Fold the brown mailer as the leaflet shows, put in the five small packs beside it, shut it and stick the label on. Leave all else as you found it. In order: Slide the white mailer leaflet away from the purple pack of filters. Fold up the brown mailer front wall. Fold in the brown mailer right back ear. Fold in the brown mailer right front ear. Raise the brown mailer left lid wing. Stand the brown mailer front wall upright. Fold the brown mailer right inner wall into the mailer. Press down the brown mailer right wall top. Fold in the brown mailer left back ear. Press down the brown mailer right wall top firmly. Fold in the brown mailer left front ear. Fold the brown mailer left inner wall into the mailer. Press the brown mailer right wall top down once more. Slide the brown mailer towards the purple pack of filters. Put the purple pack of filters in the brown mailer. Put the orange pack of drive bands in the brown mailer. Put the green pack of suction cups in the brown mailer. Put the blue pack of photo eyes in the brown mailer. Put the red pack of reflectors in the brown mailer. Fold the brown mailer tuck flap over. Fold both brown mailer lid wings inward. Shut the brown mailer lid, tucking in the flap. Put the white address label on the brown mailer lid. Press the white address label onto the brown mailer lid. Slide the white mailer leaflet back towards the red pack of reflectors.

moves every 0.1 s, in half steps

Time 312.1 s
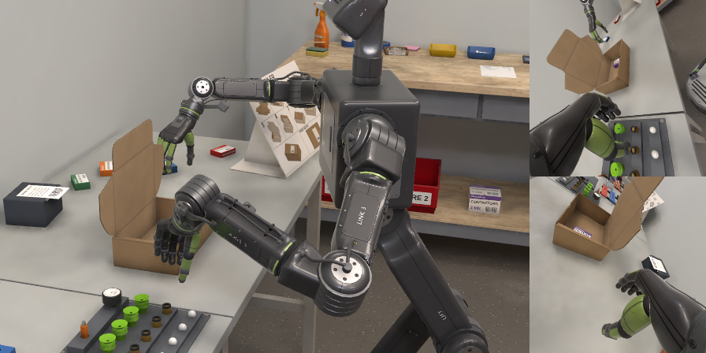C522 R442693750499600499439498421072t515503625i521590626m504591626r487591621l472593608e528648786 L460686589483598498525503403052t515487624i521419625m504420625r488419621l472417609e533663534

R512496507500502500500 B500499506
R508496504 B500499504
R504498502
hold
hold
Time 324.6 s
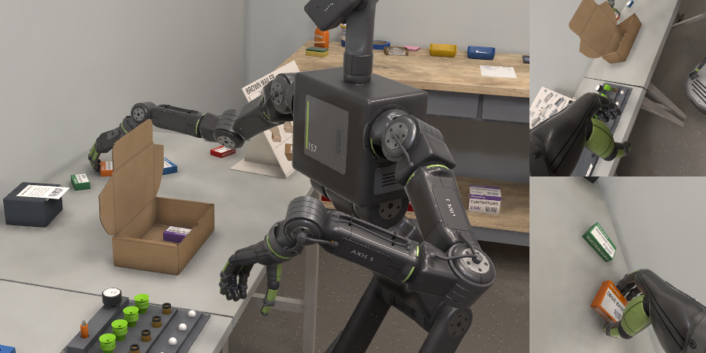C522 R382714801488593536403496477057t514507624i521581626m505578626r487575621l472577609e479669761 L496686558485598491566503425052t515487624i521419625m504420625r488419621l472417609e586663542

Rt501506500i500495500m499494500r500495500l500495500
Rt501501500i500495499m499499499r500495500l500495500
Ri500494500m500500499r500501500l500495500
Ri500495500r500501500l500495500
R503492498t501507500i500499500m500497500r500499500l500502500
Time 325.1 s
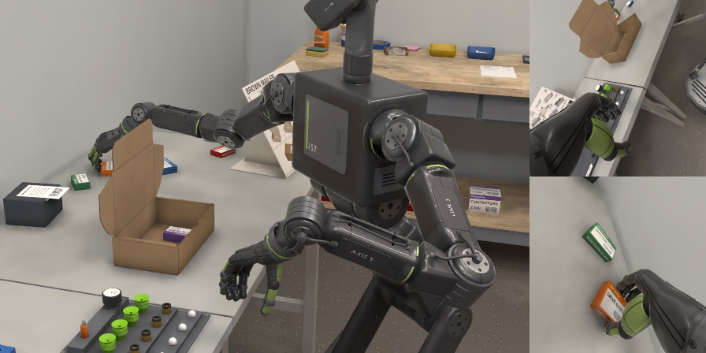C522 R382714801488593536403496477053t514508624i521575626m504576625r487573622l472569609e479669761 L496686558485598491566503425052t515487624i521419625m504420625r488419621l472417609e586663542

R503464498t501516499i500495499m500495499
R507436496t501524497i500491498m500493498r500497500
R528440472497492499500t501524497i500489498r500497499
R553464448494484497500t501524497i500487498m500490498l500498500
R564480439490482494500r501497499
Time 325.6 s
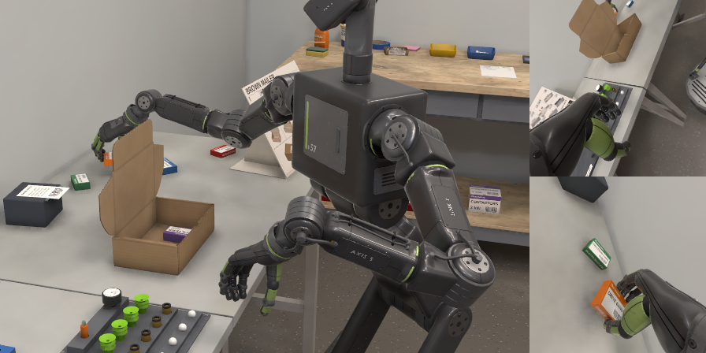C522 R387704795486594533404496472049t515511624i521576625m504575625r487570621l472572609e486671764 L496686558485598491566503425052t515487624i521419625m504420625r488419621l472417609e586663542

R566480438490482494500r501498500
R565482436490480494500
R565482434490480494500
R565482434490480494500
R565482434490480494500
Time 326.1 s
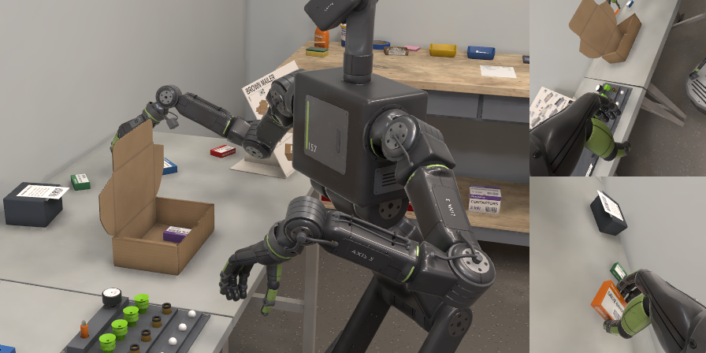C522 R405699778486596522410497456049t515511624i521575626m504575626r488570622l472570609e500678764 L496686558485598490566503425052t515487624i521419625m504420625r488419621l472417609e586663542

R564482435490482494500
R566484435489480493500t500524496i499487497r500498500
R573484436489474490500
R582482438488468488500
R586480437487466487500
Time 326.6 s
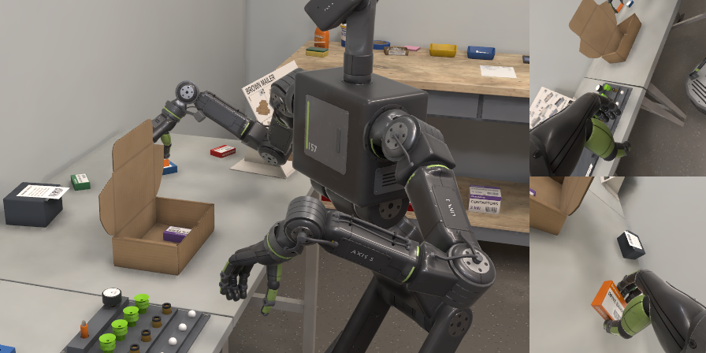C522 R424695760489599511422498437049t515511624i521575625m504574626r488570622l472570609e511682763 L496686558485598491566503425052t515487624i521419625m504420625r488419621l472417609e586663542

R587482439486466485500
R586482437486466485500e535494507
R582482438487466487500e539486514
R565484436492472491500e534484515
R545488434497480495500e528482516
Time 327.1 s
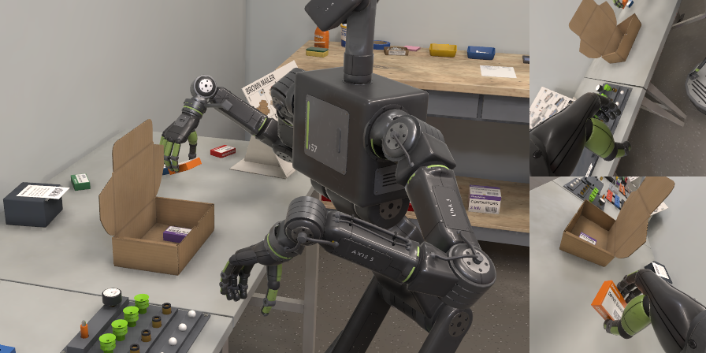C522 R445691746498600500442499419049t515511624i521575625m504574626r488570622l472570609e521680766 L496686558485598491566503425052t515487624i521419625m504420625r488419621l472417609e586663542

R536490432499484498500e522488510
R535490433497484499500e513498502
R535490433497484499500t499524496m501491497r500497499
R531490431500484500500
R512492418500482500500
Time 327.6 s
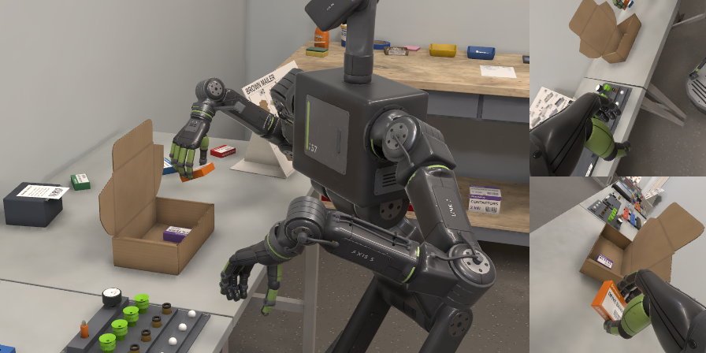C522 R456688725499600499457499410049t515510624i521575625m504574626r487570622l472570609e524679767 L496686558485598491566503425052t515487624i521419625m504420625r488419621l472417609e586663542

R488496409497480499500
R476498405497478499500
R475498406500478500500
R474500409500486504500
R473500411501496509500
